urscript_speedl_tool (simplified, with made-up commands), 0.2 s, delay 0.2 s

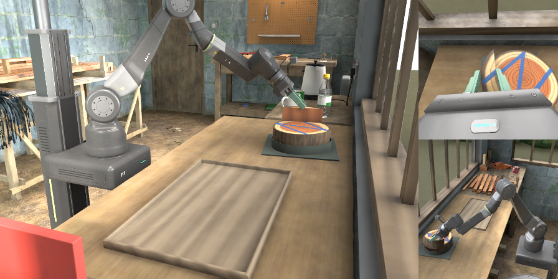R 347 264 1304, 69 71 -17, -24 0 -97, 36. Base. Camera 402, 0 29 96, 100 0 0

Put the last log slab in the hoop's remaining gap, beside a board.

speedl(in_tool([-0.029, 0.003, 0.028, 0.00, -0.01, 0.01]), a=5)
rq_move(255)
set_base([0.000, 0.000, 0.00])
